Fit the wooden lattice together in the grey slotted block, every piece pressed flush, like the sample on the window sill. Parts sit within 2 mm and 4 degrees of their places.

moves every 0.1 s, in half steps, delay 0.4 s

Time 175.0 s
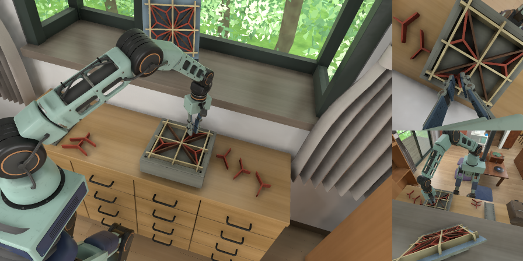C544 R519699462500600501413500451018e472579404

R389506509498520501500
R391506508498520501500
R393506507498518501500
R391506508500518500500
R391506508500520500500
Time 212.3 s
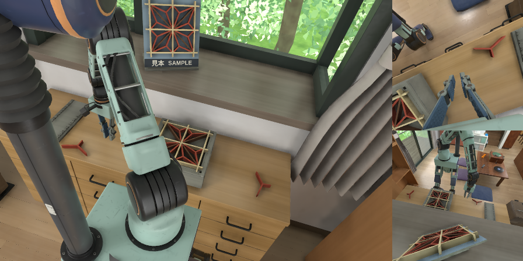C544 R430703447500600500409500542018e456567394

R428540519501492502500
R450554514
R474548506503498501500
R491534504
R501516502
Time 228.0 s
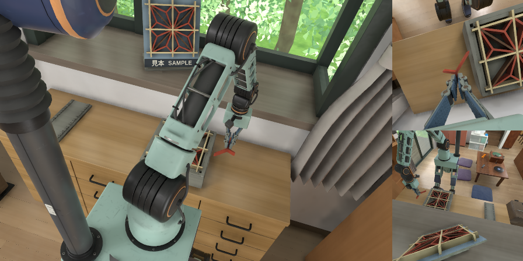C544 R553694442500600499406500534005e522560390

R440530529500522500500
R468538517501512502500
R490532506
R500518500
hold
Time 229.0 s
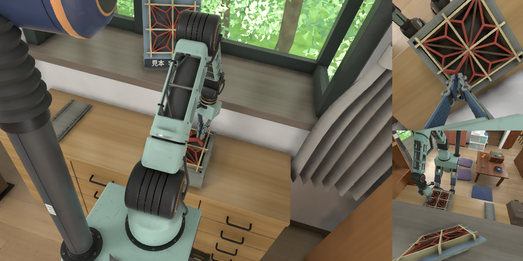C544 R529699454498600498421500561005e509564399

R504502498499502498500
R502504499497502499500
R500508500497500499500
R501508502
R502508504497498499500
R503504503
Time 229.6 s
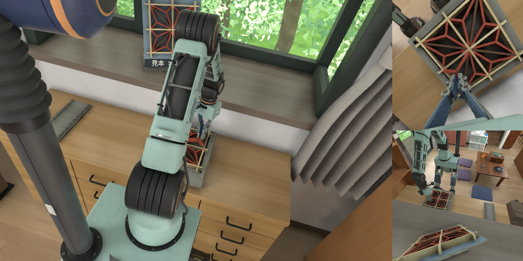C544 R529699453499600497421501561005e508564399

R503502503498498496500
R502500504500498494500
R497502503500500494500
R496502500500502496500
R497502499502502499500
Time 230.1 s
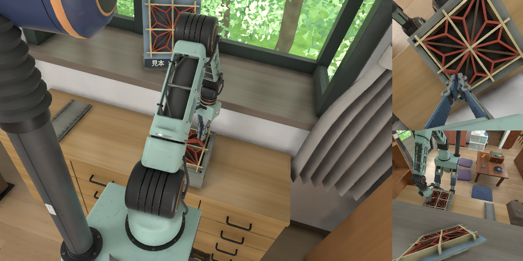C544 R530701454501600495420503561005e508566401

R501502497506500504500
R501504497509500505500
R501506497508500503500
R501508497505500502500
R501508497
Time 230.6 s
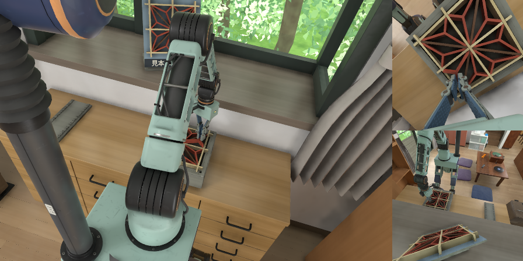C544 R530701454503600497421504561005e506565401

R500506500
hold
hold
hold
R502500499500500500510
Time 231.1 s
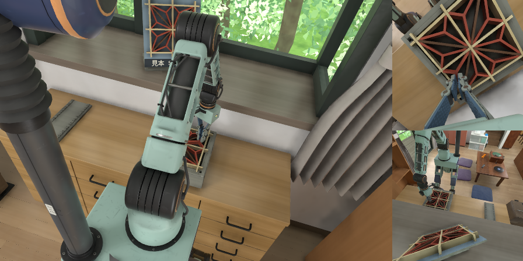C544 R530703454501600501421500561005e508565400

R502500499500500500508
R500500500
hold
hold
hold
R500492500
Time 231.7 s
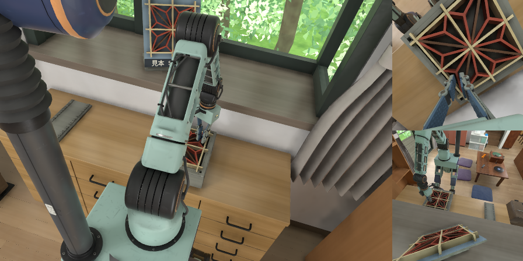C544 R530703454501600501421500561014e509565400

R498486496
R489490483
R479500474
R484508481
R493512492
R499512498498500501500
R500508500
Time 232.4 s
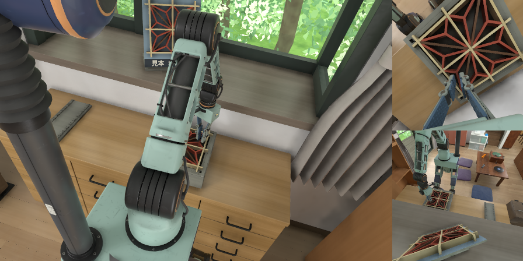C544 R528701451501600501421500561014e507562398

hold
hold
R500486500
R500464500
R494440496500496500500
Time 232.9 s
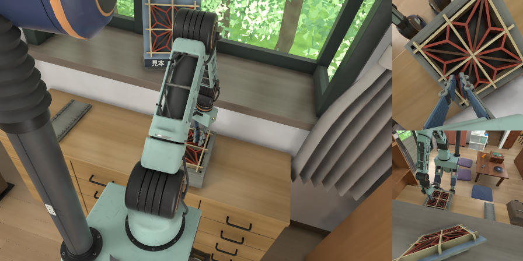C544 R527703449501600501421500561014e507563399

R488428492500492500500
R474424485500486500500
R460428477498480501540
R451434470498474501540
R446438468498470501540
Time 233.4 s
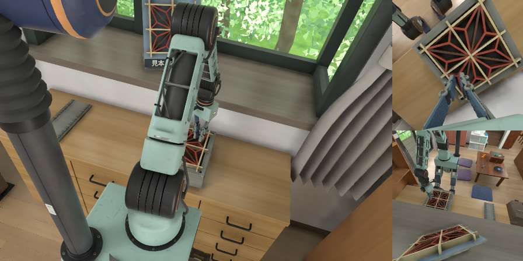C544 R525692449501600501419500558014e505556392

R446442468498470501540
R452450472498474501540
R464464480498480501540
R478478488498488501540
R489492494496494502540
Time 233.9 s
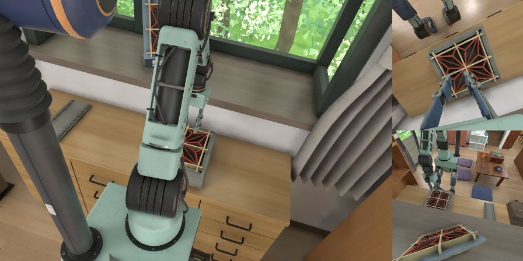C544 R513673441501600501407500537051e499543376

R497498497498498501540
R500500500500500500530
hold
hold
hold
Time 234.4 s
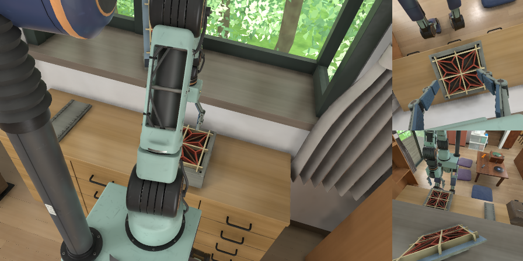C544 R507668438500600500404500527121e497540371

hold
hold
hold
hold
hold
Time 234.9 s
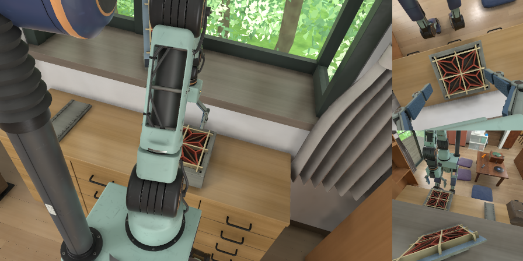C544 R507668438500600500404500527137e497540371

hold
hold
hold
hold
hold
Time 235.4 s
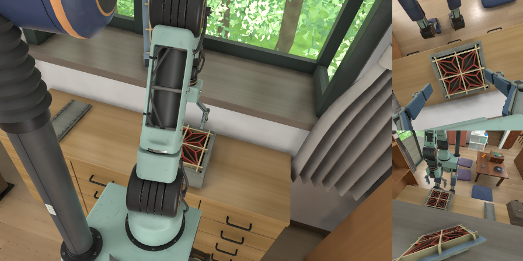C544 R507668438500600500404500527137e497540371

done
